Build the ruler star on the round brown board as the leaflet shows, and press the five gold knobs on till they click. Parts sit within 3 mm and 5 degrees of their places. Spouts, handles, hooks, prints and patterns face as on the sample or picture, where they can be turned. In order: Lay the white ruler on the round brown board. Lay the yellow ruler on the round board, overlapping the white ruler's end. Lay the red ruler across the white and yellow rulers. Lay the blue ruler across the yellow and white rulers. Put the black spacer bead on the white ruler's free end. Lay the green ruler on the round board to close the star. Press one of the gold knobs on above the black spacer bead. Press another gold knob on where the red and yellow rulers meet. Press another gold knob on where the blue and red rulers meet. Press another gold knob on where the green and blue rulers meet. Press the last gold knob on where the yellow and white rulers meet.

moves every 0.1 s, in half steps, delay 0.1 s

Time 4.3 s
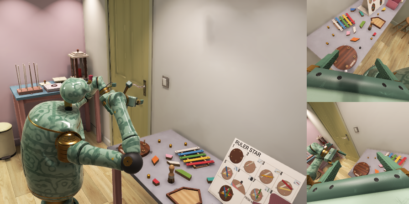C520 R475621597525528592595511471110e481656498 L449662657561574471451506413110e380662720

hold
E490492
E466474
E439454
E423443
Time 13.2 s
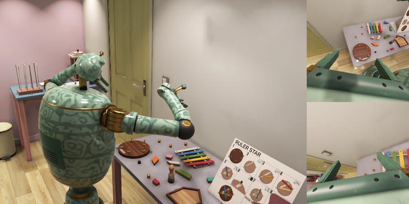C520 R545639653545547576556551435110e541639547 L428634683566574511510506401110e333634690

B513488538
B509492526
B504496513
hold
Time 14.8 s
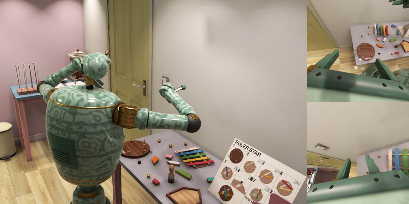C520 R545652670539558572557546432044e550642567 L421634687564574519523506403110e327634682

R525618490466516510500
R523618489464516509500
R523618489463516508500
R523618489464514506500
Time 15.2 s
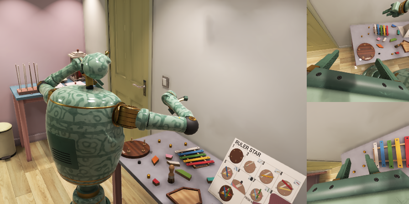C520 R550677668541576550546530417044e548647572 L422634687564574519523506403110e327634682

R525614490464512506500
R523612489465510504500
R518600490471508501500
R510584492480506502500
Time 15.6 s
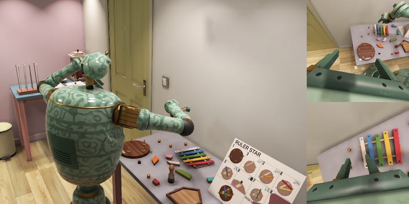C520 R555702666541588524537508407044e544654581 L422634687564574519523506403110e327634682

R505560496
R501536498
R498516499
R500504500
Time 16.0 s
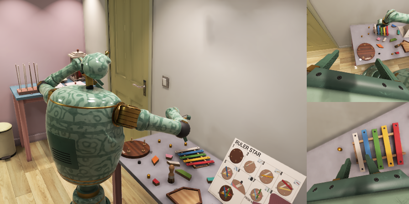C520 R557716665541590515534500406044e540658585 L422634687564574519523506403110e327634682

hold
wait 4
R498496499
hold
hold
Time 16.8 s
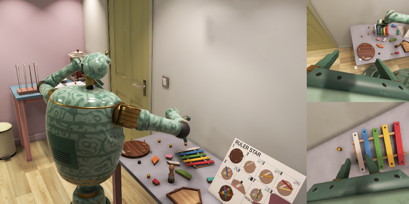C520 R557716665541590515535500406044e540659585 L422634687564574519523506403110e327634682

hold
R506510501498500499489
R514524504
R521538508
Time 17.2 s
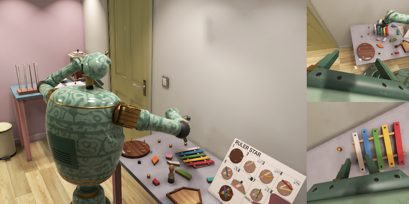C520 R557717665541590515535500406033e540659585 L421634687564574519523506403110e327634682

R527546510
R528552508
R525552508
R519544507
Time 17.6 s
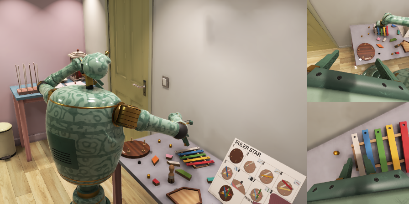C520 R562726667541590514534499406033e537662588 L422634687564574519523506403110e327634682

R511538505
R506528501
R503518499
R500508500
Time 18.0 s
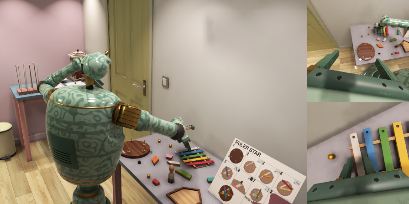C520 R566735668541590515534499406033e534665591 L421634687564574519523506403110e327634682

hold
hold
R498498499500498500467
hold
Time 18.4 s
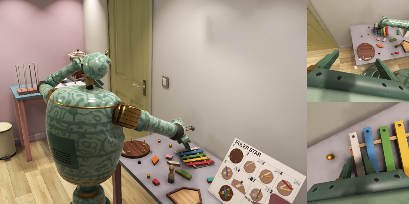C520 R566736668542590515535499406033e533665591 L421634687564574519523506403110e327634682

R501498498500500500500
hold
hold
hold
R489490495
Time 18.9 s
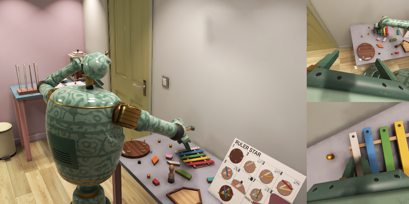C520 R566736668541590515535499406021e534665591 L422634687564574519523506403110e327634682

R473478490
R451460480
R432446473
R421438468
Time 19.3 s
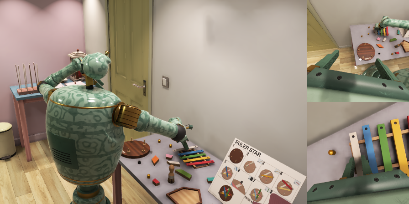C520 R560731666542590515535500406021e536665587 L422634687564574519522506403110e327634682

R414436468e519480481
R408438474
R402444484499502502500
R395462499499504502500
